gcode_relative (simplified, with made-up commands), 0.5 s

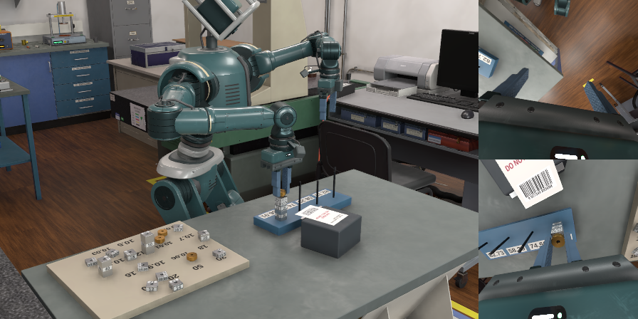R 398 -335 112, 0 0 -100, -43 -90 0, 24. L 381 169 209, 0 0 -100, 0 100 0, 110. Base. Camera 878 -1665 678, -39 86 -32, 91 41 -1

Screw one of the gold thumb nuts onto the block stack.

T1 G91 G1 X1.0 Y-0.2 Z-0.2 A-0.5 B-0.3 C-58.5 S18.4
